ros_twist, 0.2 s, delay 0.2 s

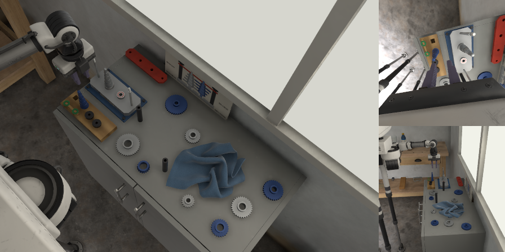R 553 311 171, 1 1 -100, 100 1 1, 25. Base. Camera 292 -294 1081, 37 25 -90, 67 -73 7

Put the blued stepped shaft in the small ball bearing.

twist: {linear: {x: -0.010, y: 0.005, z: -0.056}, angular: {x: 0.00, y: 0.00, z: 0.00}}
gripper: {position: 0.029}
cmd_vel: {linear: {x: 0.000, y: 0.000}, angular: {z: 0.00}}
